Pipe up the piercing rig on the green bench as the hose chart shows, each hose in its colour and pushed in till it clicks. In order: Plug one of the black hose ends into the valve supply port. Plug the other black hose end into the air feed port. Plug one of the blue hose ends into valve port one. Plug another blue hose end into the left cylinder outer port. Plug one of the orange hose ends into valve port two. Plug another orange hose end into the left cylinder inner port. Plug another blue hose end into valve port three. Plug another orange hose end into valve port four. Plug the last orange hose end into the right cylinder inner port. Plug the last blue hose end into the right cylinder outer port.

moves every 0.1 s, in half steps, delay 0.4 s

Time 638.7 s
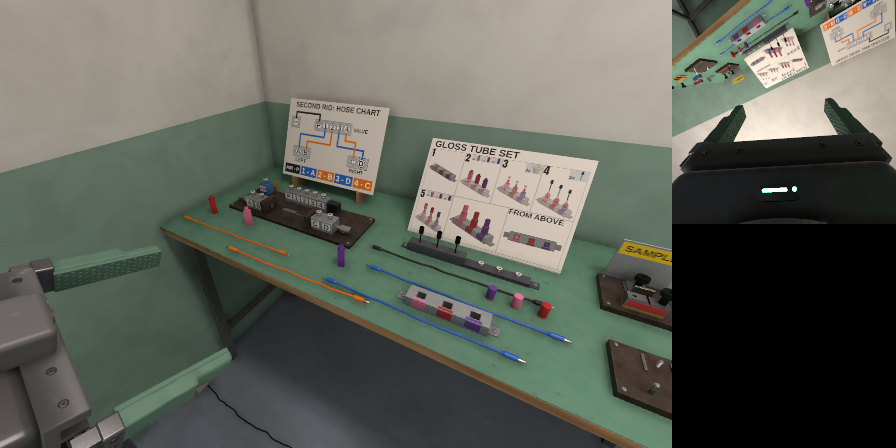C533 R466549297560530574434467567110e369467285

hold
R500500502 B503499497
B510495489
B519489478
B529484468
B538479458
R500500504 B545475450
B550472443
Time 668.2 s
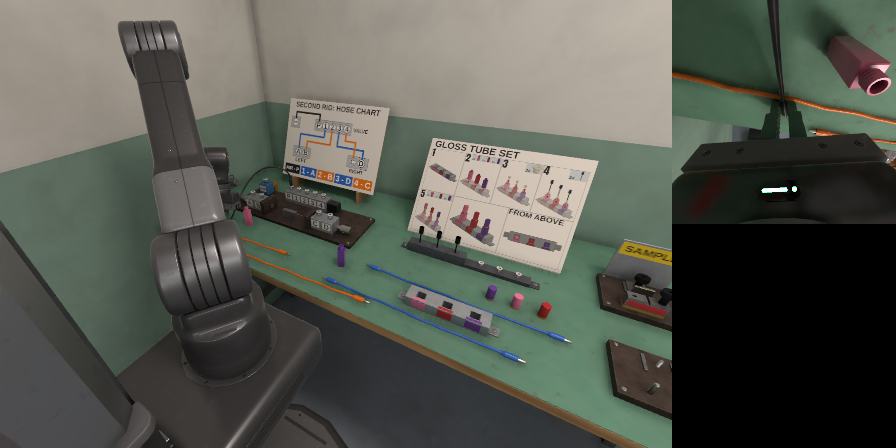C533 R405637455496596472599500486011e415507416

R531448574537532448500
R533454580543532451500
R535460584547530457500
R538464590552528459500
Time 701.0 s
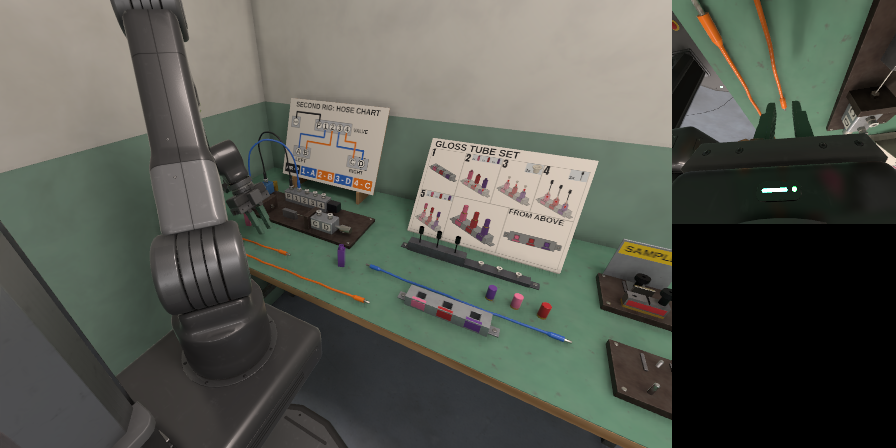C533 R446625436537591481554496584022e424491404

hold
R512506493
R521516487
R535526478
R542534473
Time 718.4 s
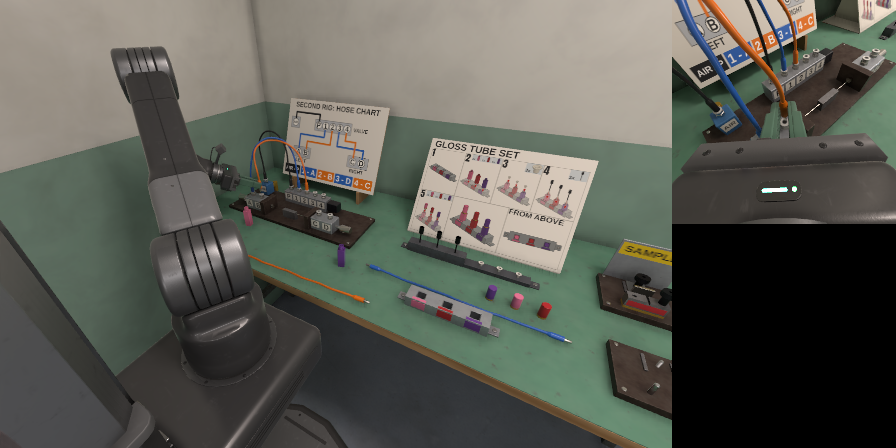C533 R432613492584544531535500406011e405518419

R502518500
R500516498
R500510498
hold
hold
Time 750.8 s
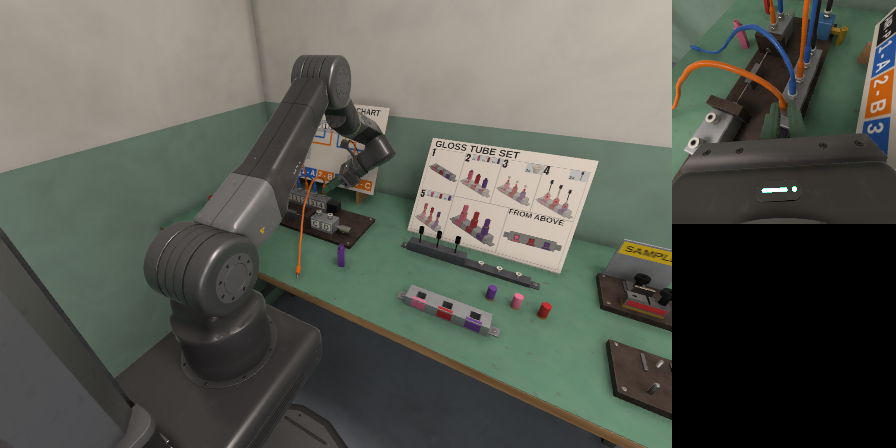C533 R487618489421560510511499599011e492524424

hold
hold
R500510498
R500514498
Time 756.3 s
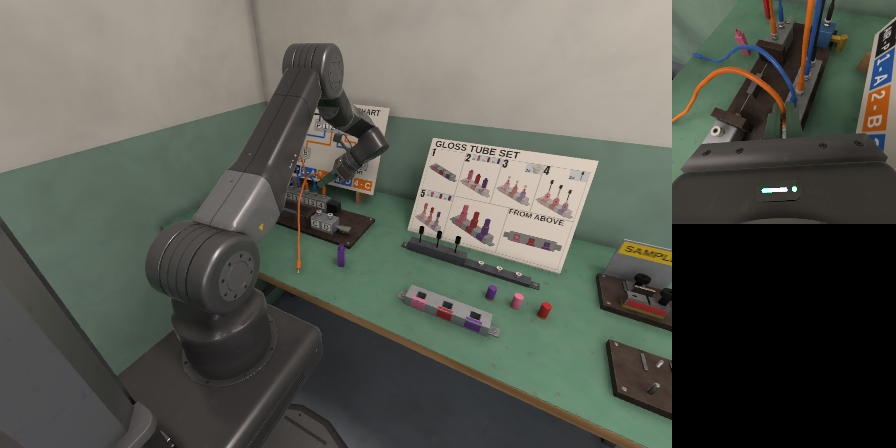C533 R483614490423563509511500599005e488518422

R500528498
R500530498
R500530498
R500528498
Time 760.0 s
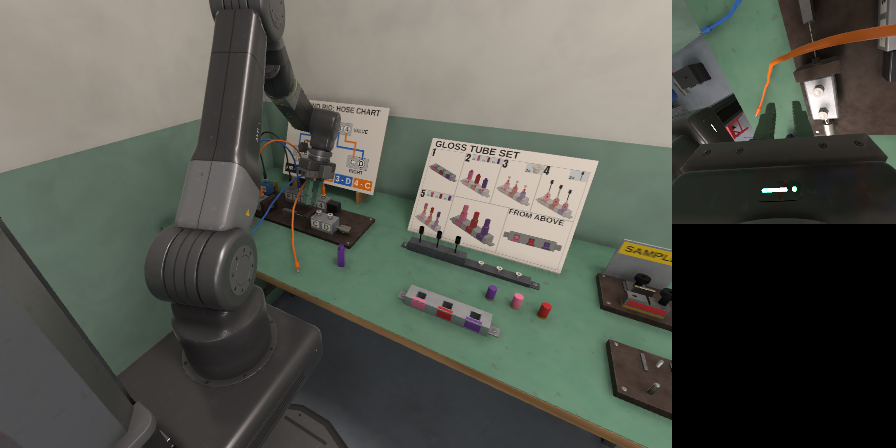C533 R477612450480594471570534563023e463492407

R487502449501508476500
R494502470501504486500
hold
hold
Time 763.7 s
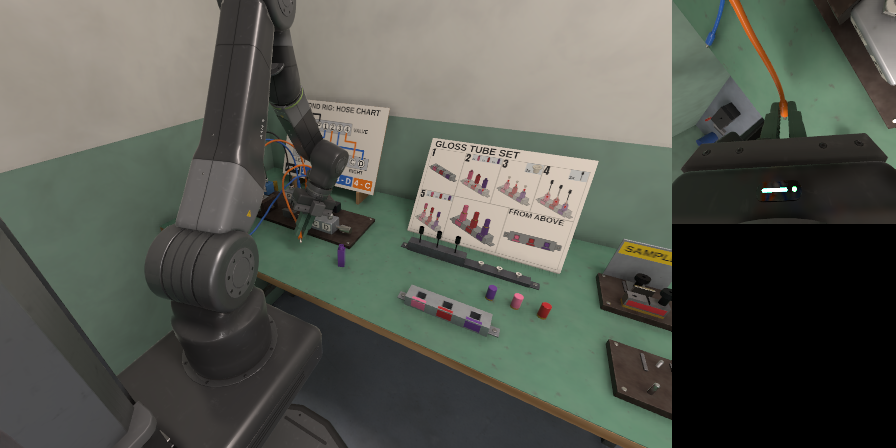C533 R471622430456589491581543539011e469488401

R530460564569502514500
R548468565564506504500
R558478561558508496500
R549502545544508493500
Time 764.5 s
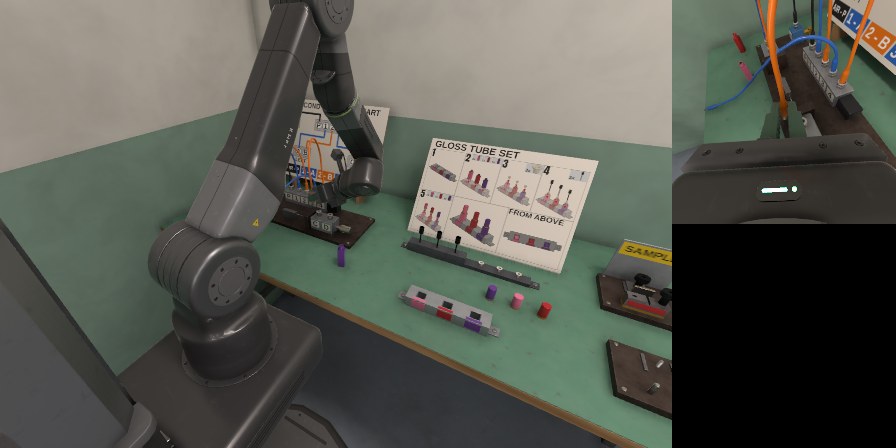C533 R481608457438550561573507568011e490491394

hold
hold
hold
hold
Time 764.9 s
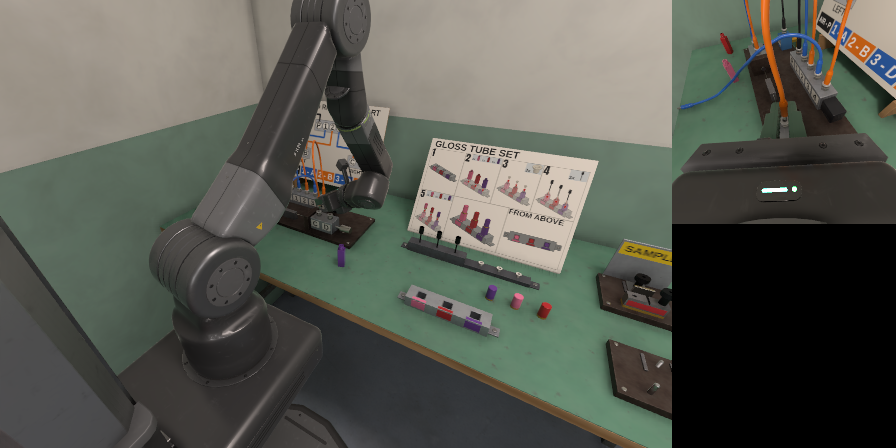C533 R484614460440545566574500567011e498498398

hold
R496506498502500502500
R496512498504500504500
R496516500
R498514500502500502500
R498510498
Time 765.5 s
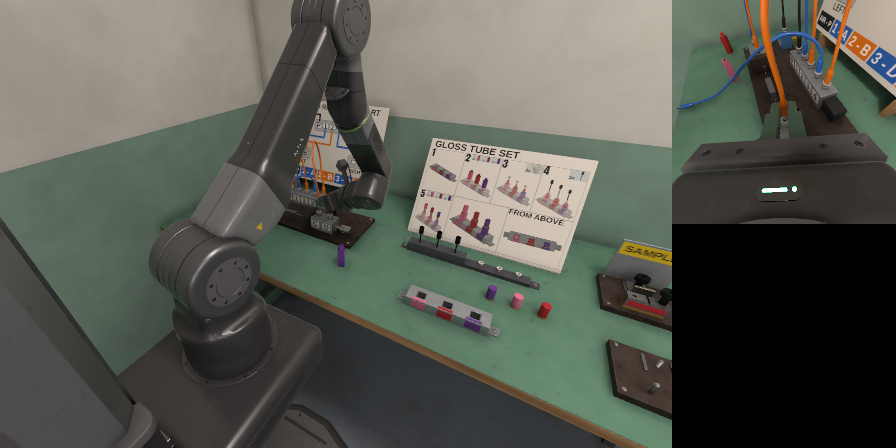C533 R484614460440545566574500568011e498498399

hold
hold
hold
hold
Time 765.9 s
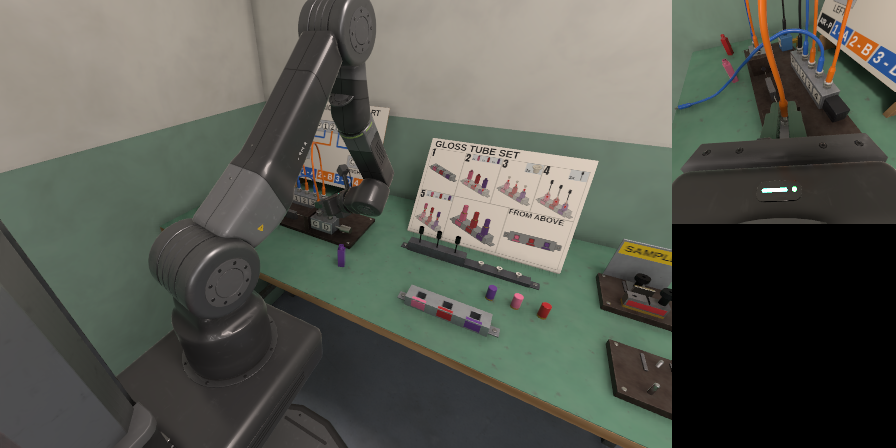C533 R484616460438541567574500568011e500501401

R498508498
R498506498
R496504498
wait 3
R498504500
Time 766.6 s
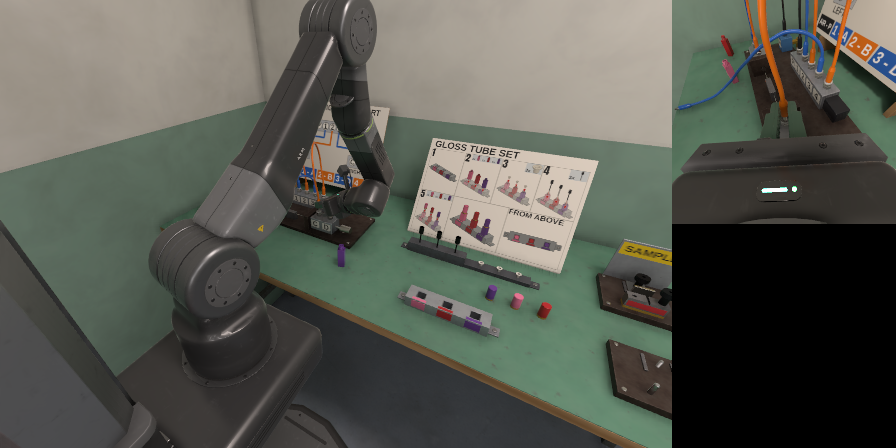C533 R483616460439541567574500567011e500501400

hold
R500504500
R502504498
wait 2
R502504496
R502504494
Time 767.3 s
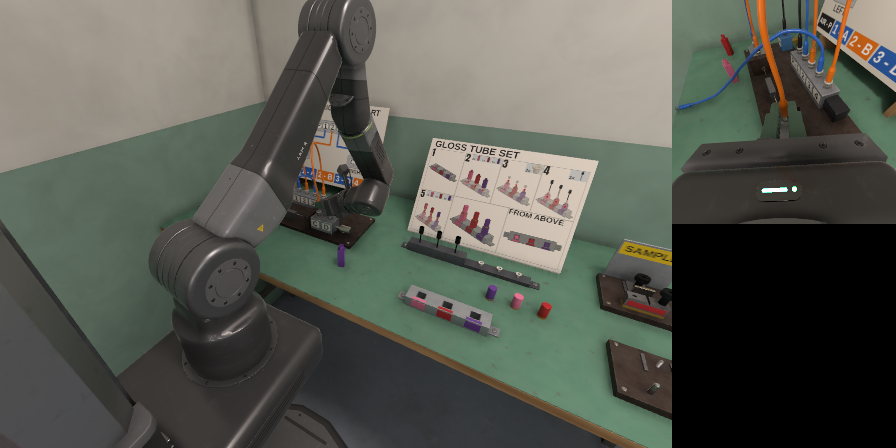C533 R483616460438542567574500568011e500501400

hold
R498504494
R496504496
R494504496
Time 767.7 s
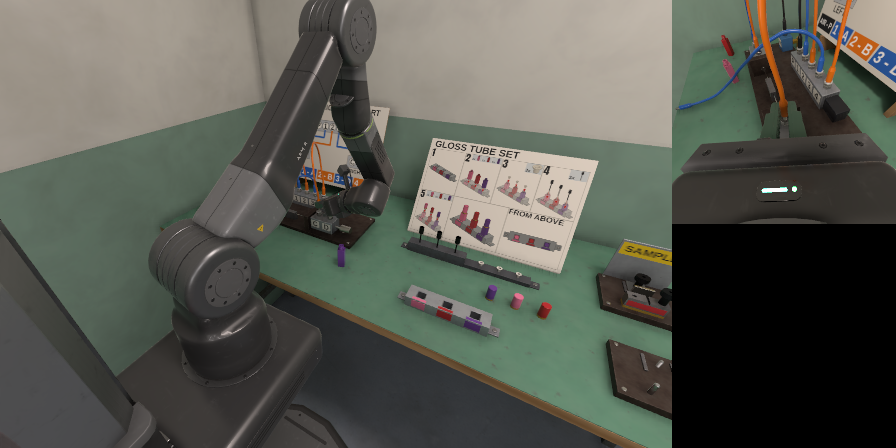C533 R484616460438541567574500568011e500501400

R492504498
R490504499
R490504501
R490504503
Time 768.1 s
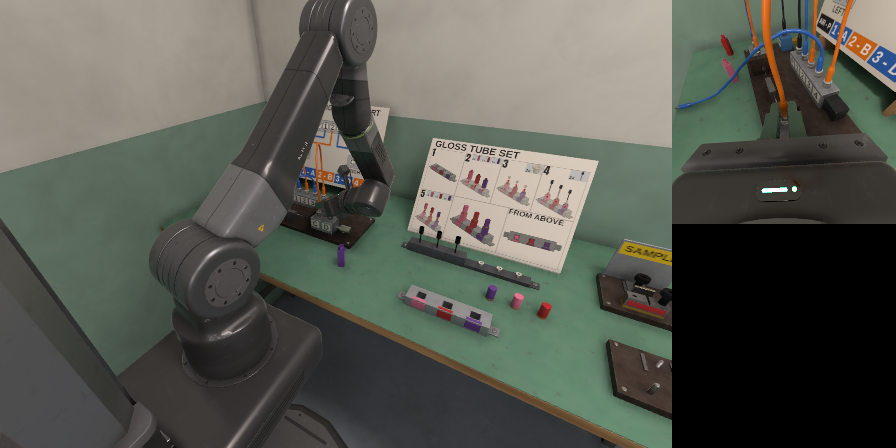C533 R484616460439541567574500567011e500501400

R492504502
R494504502
R498502500
R498502498
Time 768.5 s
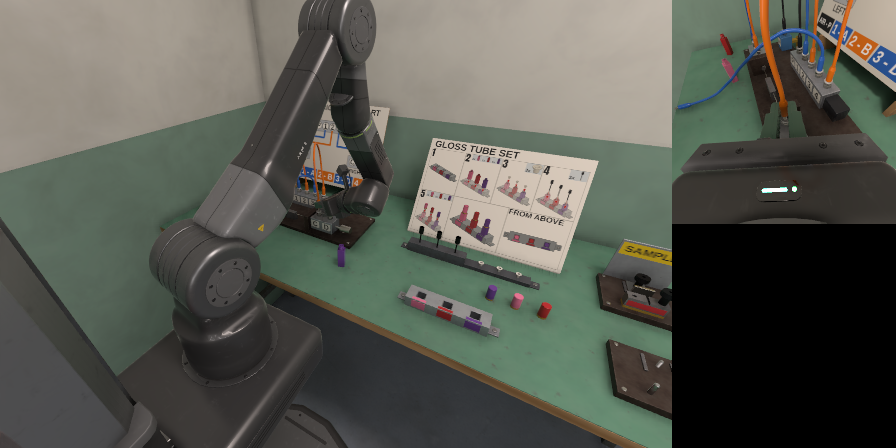C533 R483616460439542567574500567011e500501400

R498502498500502500500
R498504498
R498504498498502500500
R500504498498502498500
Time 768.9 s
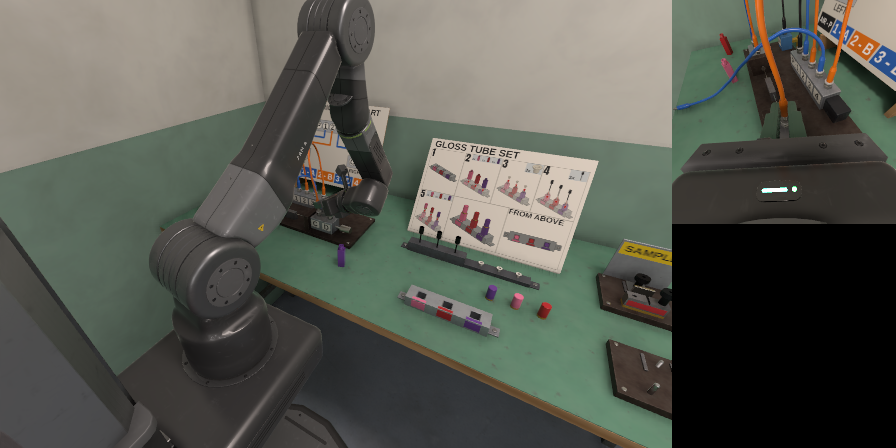C533 R483616461439542567574500567011e499501401

R500504498496502496500
R500506498496500496500
R500506498496500496500
R500508498
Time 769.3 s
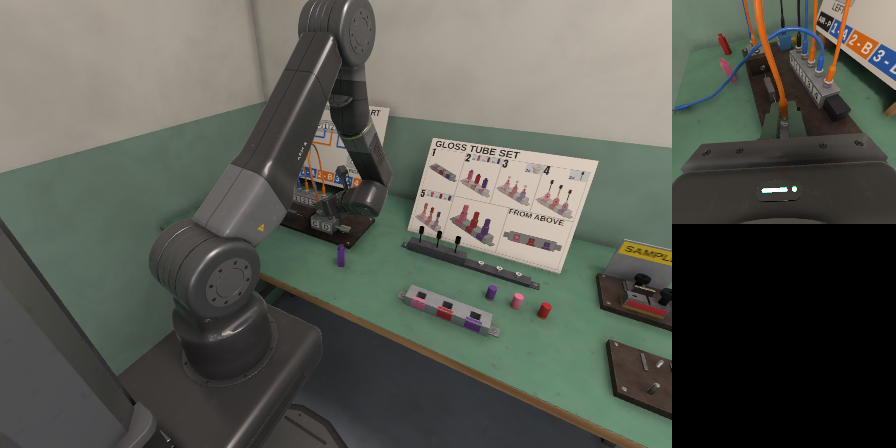C533 R483617461440542568575500566011e500501401

R500506498498502496500
R500504498498500496500
R500502498498500496500
R500504498496500496500
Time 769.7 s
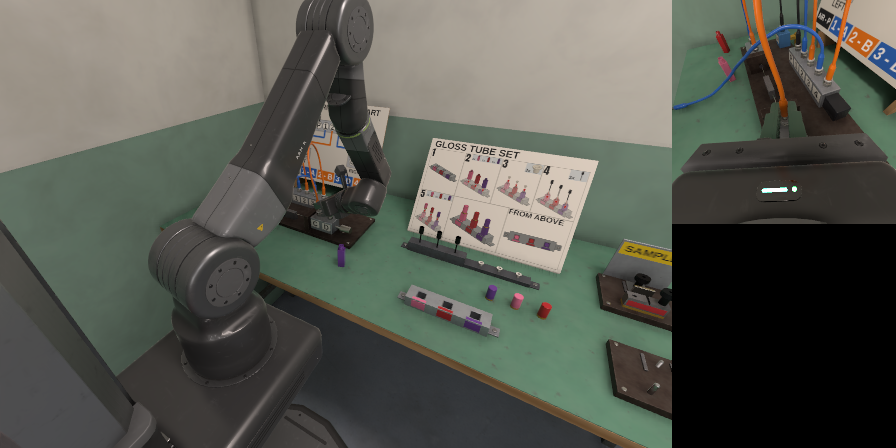C533 R483617461441544567575500566011e499501401

R498498498500500500500
hold
hold
hold
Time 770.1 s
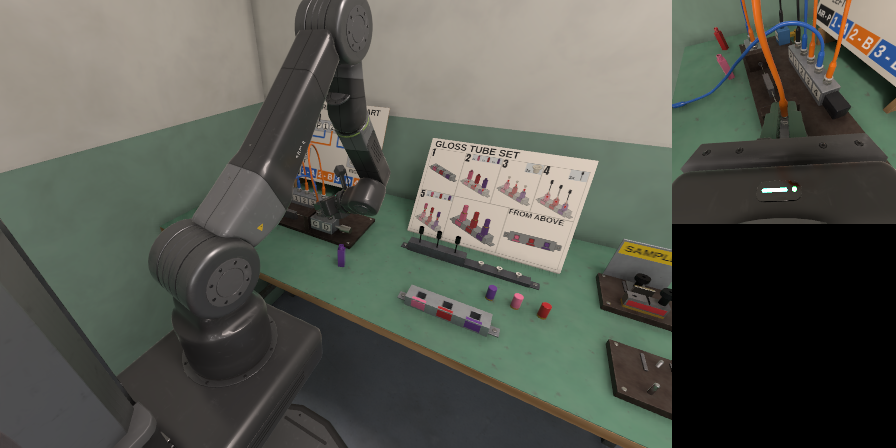C533 R483618461442546567575499566011e498500401

hold
R500506498
R500514498
R500522500
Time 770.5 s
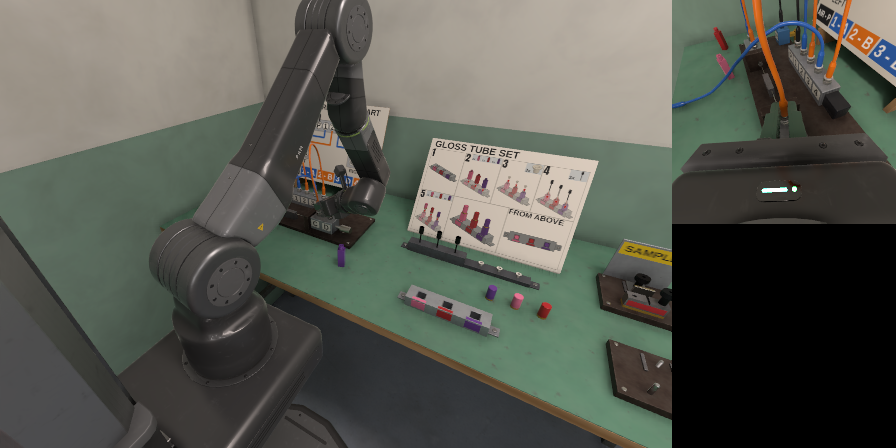C533 R483618461442546567575499566011e498500401

R498526500
R498526500
R498522500
hold
hold
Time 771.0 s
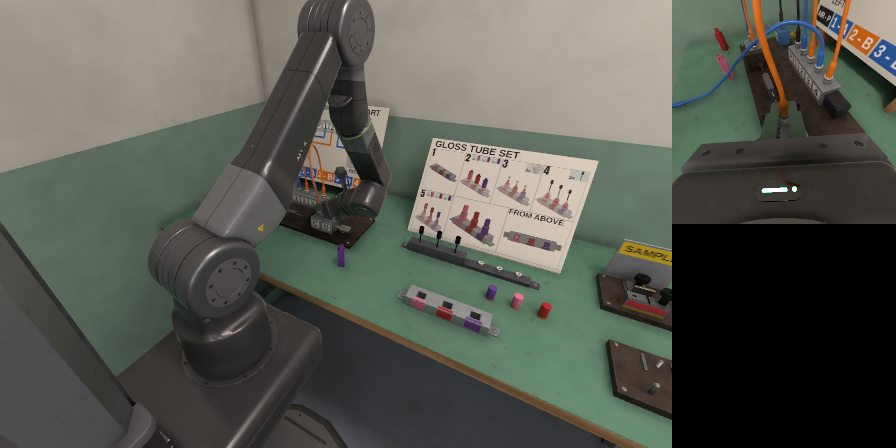C533 R483619461441544568575499566011e500502402

R496512502
R496502500
R498498500
R498494500
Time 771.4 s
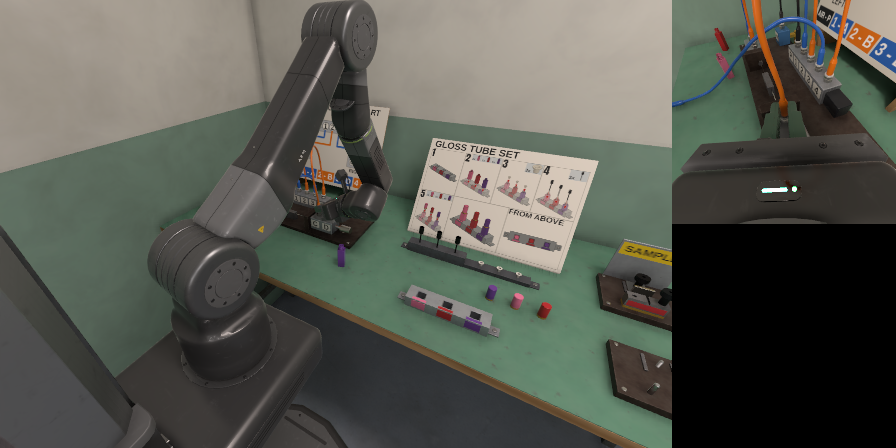C533 R483620460441543568575499566011e501504402

hold
hold
R498504500
R500512498
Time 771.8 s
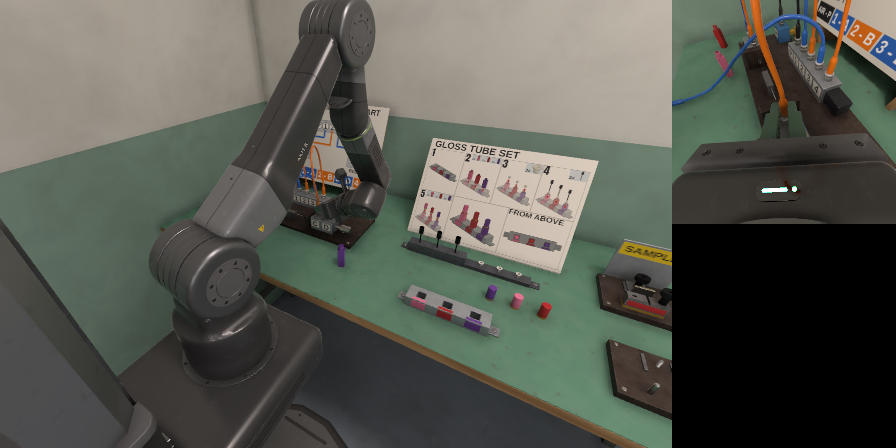C533 R483620460442545567575500566011e500502402

R500514498
hold
R498506500
R498500500
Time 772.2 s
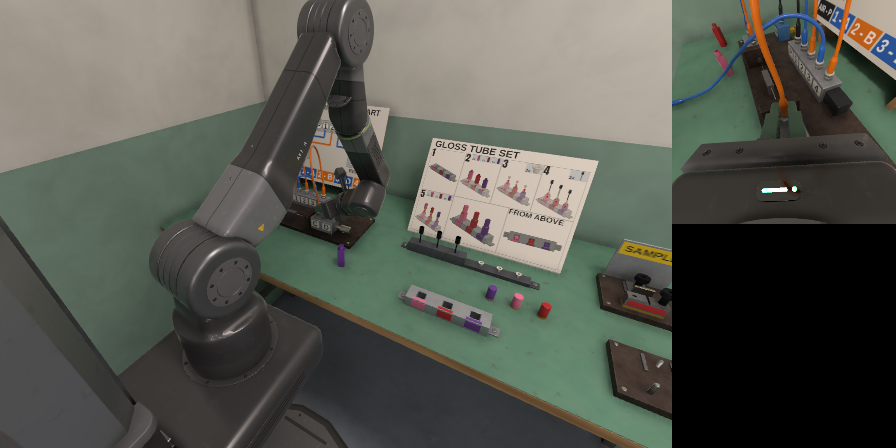C533 R483620460442546567575499566011e499502402

hold
hold
R498498498500500500512
hold
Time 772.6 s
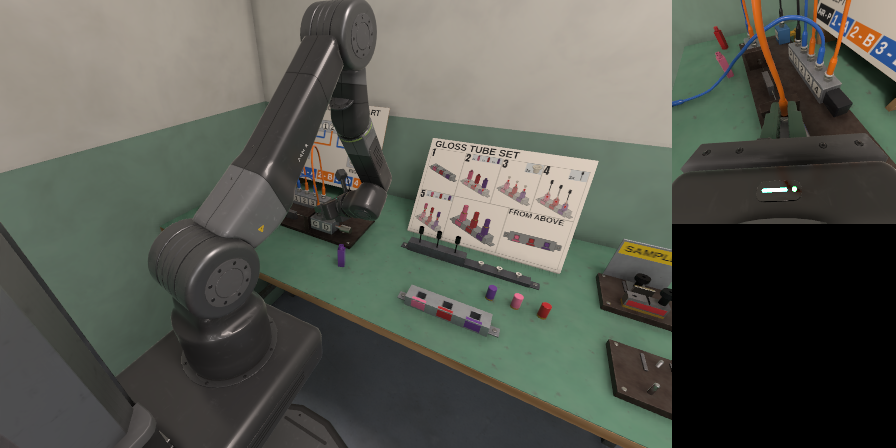C533 R483620460441544568575499566011e500503402

hold
hold
hold
R500500500
R502500498
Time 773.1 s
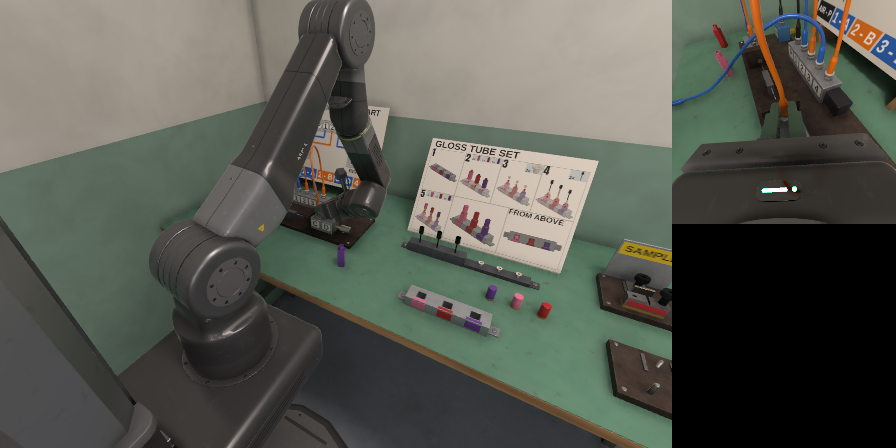C533 R483620460441546567575500566011e500502402

R507494490
R513486479
R516476461492500502500
R507472447482500505500
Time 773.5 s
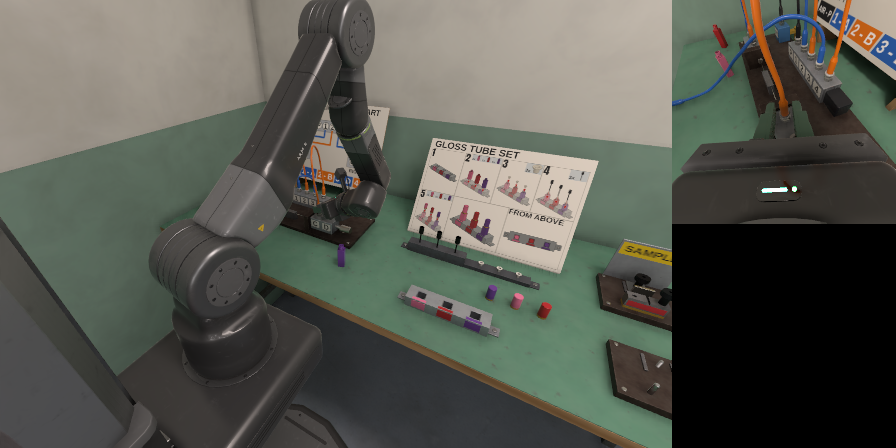C533 R483620460441545567575500566023e500502402

R473480448463502510500
R435492456445502517500
R415496459435502520500
R411496457433502518500
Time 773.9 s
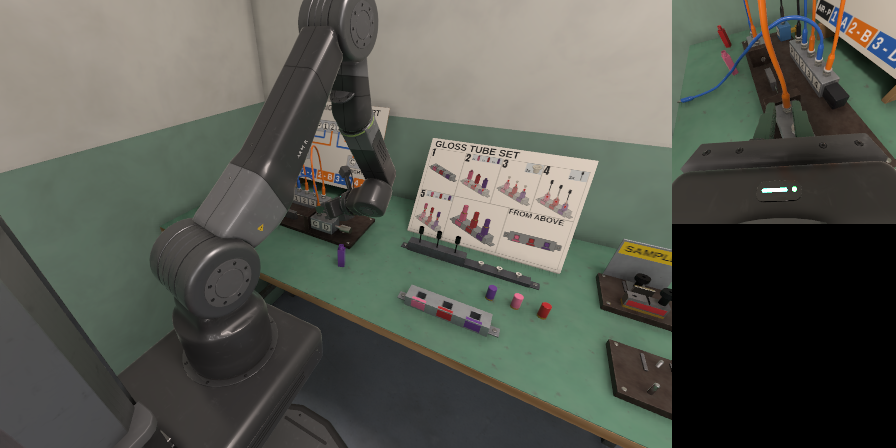C533 R486616455441548565575503566023e500499398

R411496459433506514500
R414500465431508510500
R414504473430512504500
R417508483432516498500
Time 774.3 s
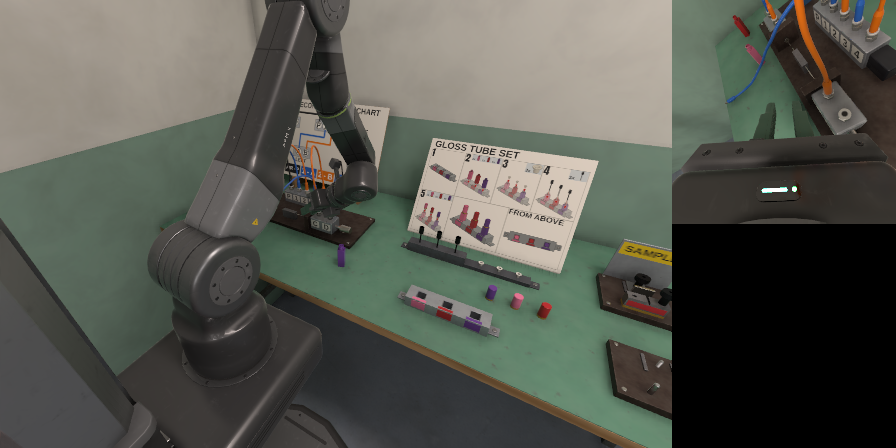C533 R471614443434564540573542553023e485488395

R419512491435518488500
R424516497437520480500
R428520504440524474500
R432524510444526469500
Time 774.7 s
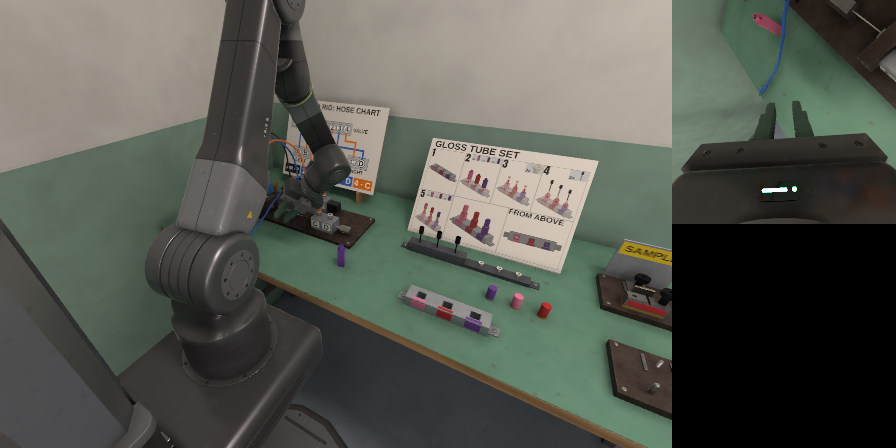C533 R452615437435575509575563518023e469486398

R437528516450528463500
R443532520457530457500
R451532523465532456500
R461528522473530458500
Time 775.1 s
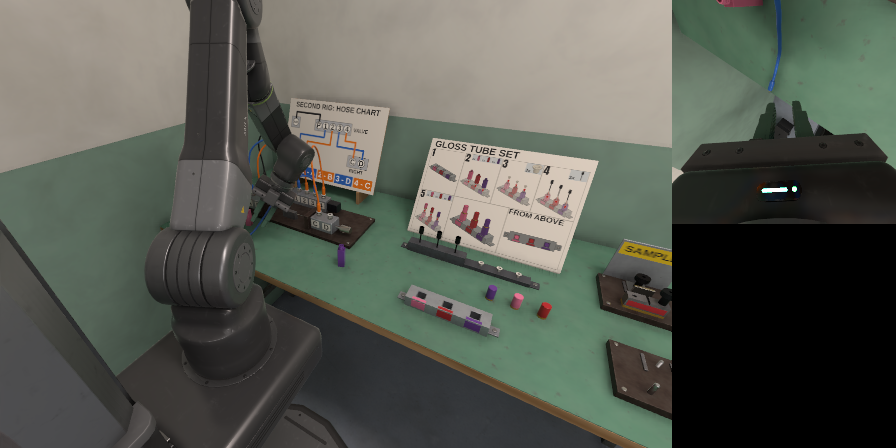C533 R437619438450585482586546478023e451488405

R475522518484522467500
R485514509491514479500
R494506502495506490500
R498500500
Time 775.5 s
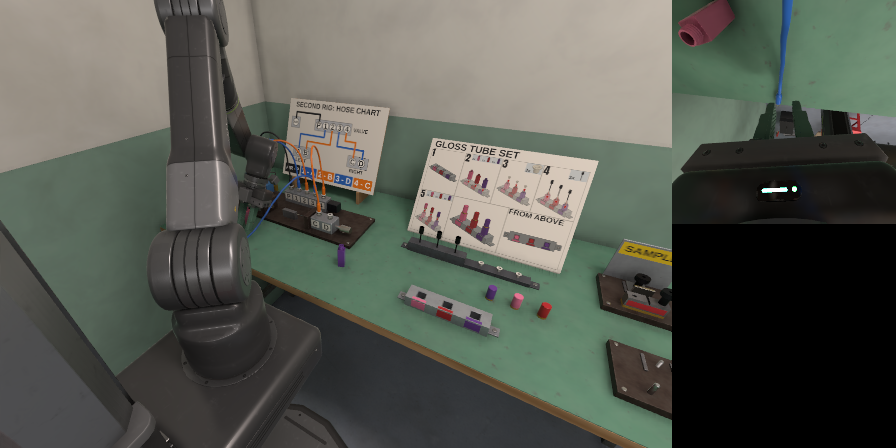C533 R426626443473590467587508451023e435495412

hold
hold
hold
R495504486502504500500
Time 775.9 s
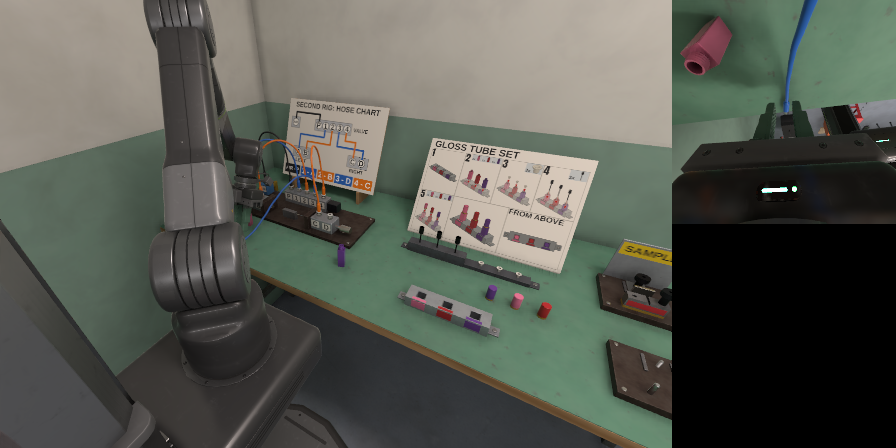C533 R423628445481591464584496446023e431498413

R486512475504508500500
R480518461506510500500
R475524453506512500500
R479532459506512500500
R486538471504508500500
R493530486
